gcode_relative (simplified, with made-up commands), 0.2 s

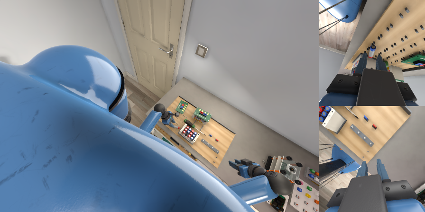R 377 -288 156, 19 25 -95, 78 -62 0, 30. L 361 147 62, 19 -46 -87, 92 39 0, 30. Base. Camera 80 43 874, 36 32 -88, 66 -75 0

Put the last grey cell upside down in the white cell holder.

T2 G91 G1 X0.3 Y-0.4 Z-9.2
